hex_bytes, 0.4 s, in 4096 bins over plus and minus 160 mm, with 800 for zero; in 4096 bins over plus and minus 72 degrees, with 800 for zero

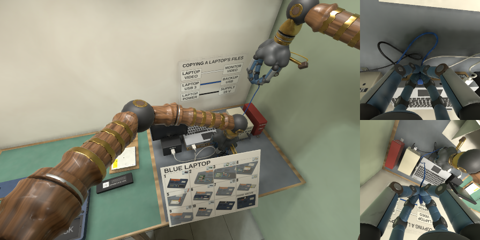R 337 423 628, -12 99 12, -99 -12 -1, 7, tips 0 -12 175, 9 0 174, 3 14 177, -13 -3 176. L 220 806 536, -8 97 23, -50 16 -85, 5, tips 0 13 179, 13 0 179, 1 -12 178, -12 2 178. Base. Camera 862, 0 73 68, 100 0 0

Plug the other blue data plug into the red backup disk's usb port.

8047FE7FE800800800FFF80080080080080080080080080080080080079F79C824800800800FFF8008008008008008008008008007F57F47FF800800800
